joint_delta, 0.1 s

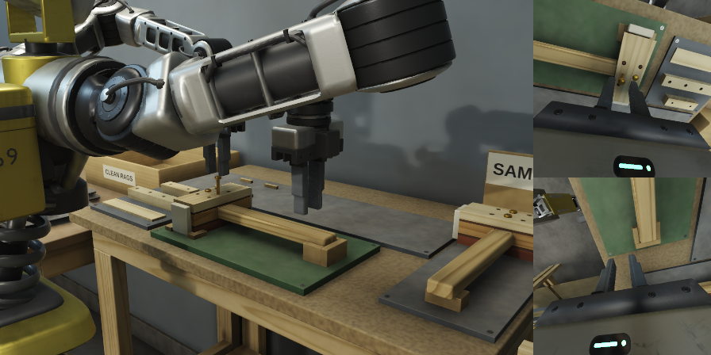R joints 154 72 -146 138 105 -83 147, 288 -277 985, 0 0 -100, 100 -2 0, 24. L joints 115 12 -105 106 -68 75 -92, 348 -13 987, 0 0 -100, 0 100 0, 25. Torso joints 387. Base. Camera -303 -725 1220, 72 65 -26, 67 -75 -1

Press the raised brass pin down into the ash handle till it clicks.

L500500500500500500500475 B500500500
